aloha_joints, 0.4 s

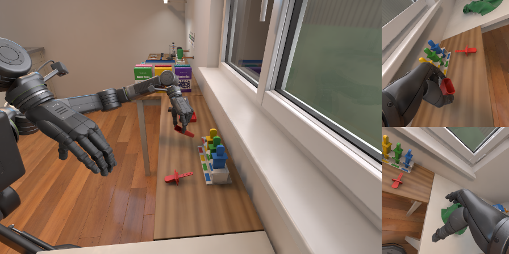R joints 131 12 -82 101 -94 98 -91, 434 47 262, 0 0 -100, 100 0 0, 96, tips 15 -12 123, 21 106 124, 4 106 125, -13 107 122, -28 104 102. L joints 70 70 -35 70 102 -85 -43, 524 494 104, 1 -9 -100, -77 64 -7, 26, tips 15 -17 125, 15 -72 125, 6 -45 63, -10 -42 56, -22 -42 51. Torso joints 183. Camera 723 -244 539, -17 86 -49, 98 21 2
[1.223, 1.220, -0.610, 1.219, 1.781, -1.480, -0.744, 0.27, 0.015, -0.017, 0.125, 0.015, -0.072, 0.125, 0.006, -0.045, 0.063, -0.010, -0.042, 0.056, -0.022, -0.042, 0.051, 2.290, 0.203, -1.424, 1.758, -1.633, 1.714, -1.597, 1.00, 0.015, -0.012, 0.123, 0.021, 0.106, 0.124, 0.004, 0.106, 0.125, -0.013, 0.107, 0.122, -0.028, 0.104, 0.102, 0.183]

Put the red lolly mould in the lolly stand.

[1.364, 1.108, -0.599, 0.988, 1.760, -1.524, -0.425, 0.11, 0.016, -0.029, 0.122, 0.016, -0.061, 0.123, 0.006, -0.045, 0.063, -0.011, -0.042, 0.056, -0.022, -0.042, 0.050, 2.290, 0.203, -1.423, 1.758, -1.633, 1.714, -1.596, 1.00, 0.015, -0.012, 0.123, 0.021, 0.106, 0.124, 0.004, 0.106, 0.125, -0.013, 0.107, 0.122, -0.028, 0.104, 0.102, 0.183]
